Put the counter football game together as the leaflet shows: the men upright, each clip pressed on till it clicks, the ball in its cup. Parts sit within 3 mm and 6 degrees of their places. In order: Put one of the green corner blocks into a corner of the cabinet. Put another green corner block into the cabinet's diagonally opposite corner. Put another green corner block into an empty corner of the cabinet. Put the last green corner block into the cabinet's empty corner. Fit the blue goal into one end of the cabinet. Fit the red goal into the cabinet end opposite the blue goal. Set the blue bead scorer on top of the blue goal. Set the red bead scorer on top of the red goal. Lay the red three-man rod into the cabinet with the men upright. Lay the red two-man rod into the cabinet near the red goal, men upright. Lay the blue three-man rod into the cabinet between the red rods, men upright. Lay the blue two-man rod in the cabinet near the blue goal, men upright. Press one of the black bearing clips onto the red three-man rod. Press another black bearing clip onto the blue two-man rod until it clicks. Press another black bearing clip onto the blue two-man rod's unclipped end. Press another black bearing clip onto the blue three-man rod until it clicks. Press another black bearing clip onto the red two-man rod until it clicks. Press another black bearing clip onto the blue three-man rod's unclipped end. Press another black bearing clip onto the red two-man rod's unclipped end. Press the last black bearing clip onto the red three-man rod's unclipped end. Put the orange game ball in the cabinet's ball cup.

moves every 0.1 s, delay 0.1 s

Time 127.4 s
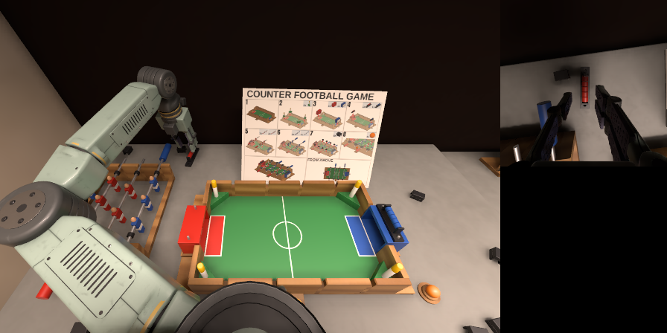C546 R442619394503598521599500486039e420575295 E500546

hold
R502511502500500500497
R504523505500500500490
R503528506
R501524505
R501515503
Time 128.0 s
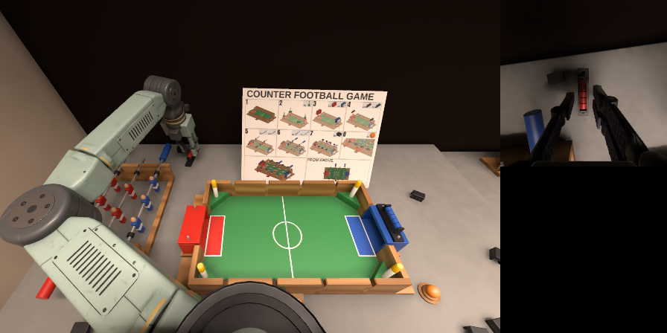C546 R443627396503598520599500486029e420578296 E500546

hold
R500500500
R500500499500500500471
hold
R500500500
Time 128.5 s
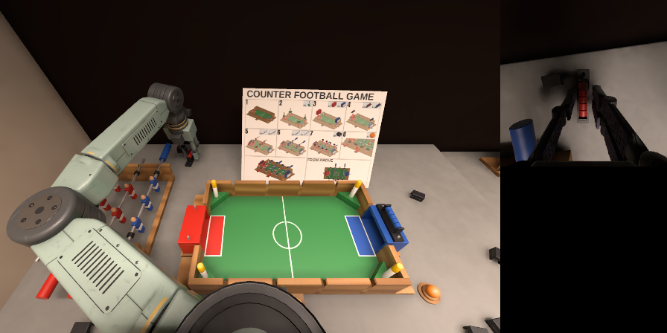C546 R443630397503598521599500486029e420580297 E500546

hold
hold
hold
hold
hold
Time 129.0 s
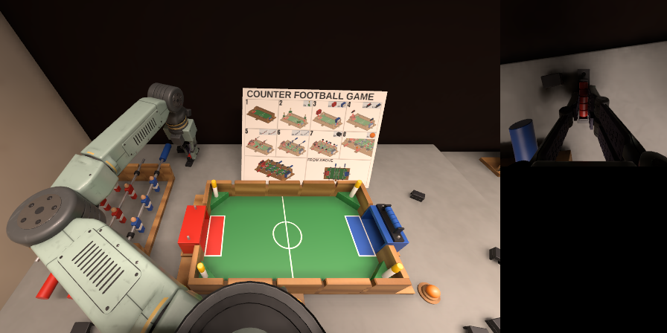C546 R444630397503598521599500486013e420580297 E500546

hold
hold
R500489494
R500479485e494495490
R501474468500499500500e487494475
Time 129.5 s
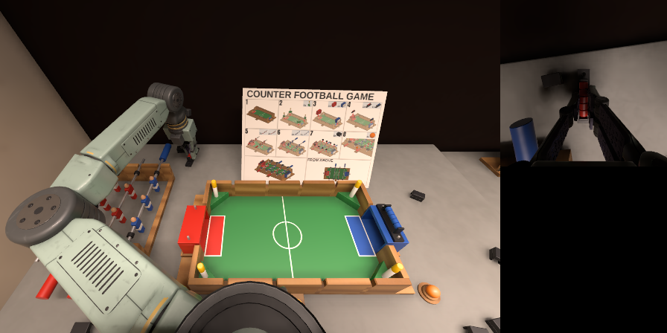C546 R444629396503598520599500486012e420579296 E500546

R503476453500497500500e483491464
R504478445499497499500
R506480441499497499500
R509480439499497499500
R511481439499497499500
